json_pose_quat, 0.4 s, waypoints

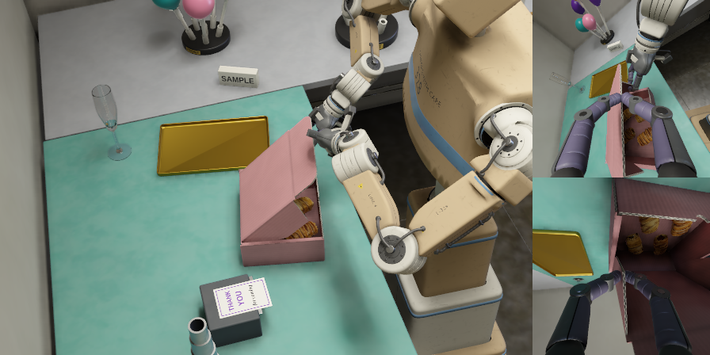R 349 -255 161, 67 7 -74, 2 99 11, 0, tips 0 -7 145, 0 8 146. L 314 -129 324, 18 -81 -55, -86 14 -49, 0, tips 0 8 146, 0 -6 146. Base. Camera 598 1168 1628, -8 -67 -73, -98 19 -7
{"right": {"position": [0.349, -0.255, 0.161], "rotation": [0.360, 0.030, 0.931, 0.048], "gripper": 0.000, "thumb": [0.000, -0.007, 0.145], "index": [0.000, 0.008, 0.146]}, "left": {"position": [0.314, -0.129, 0.324], "rotation": [0.169, 0.485, -0.735, 0.442], "gripper": 0.000, "thumb": [0.000, 0.008, 0.146], "index": [0.000, -0.006, 0.146]}, "base": [0.000, 0.000, 0.000]}

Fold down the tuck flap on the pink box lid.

{"right": {"rotation": [0.363, 0.031, 0.930, 0.050], "thumb": [0.000, -0.005, 0.144], "index": [0.000, 0.004, 0.144]}, "left": {"position": [0.324, -0.130, 0.306], "thumb": [0.000, 0.005, 0.145], "index": [0.000, -0.003, 0.145]}, "base": [0.000, 0.000, -0.001]}
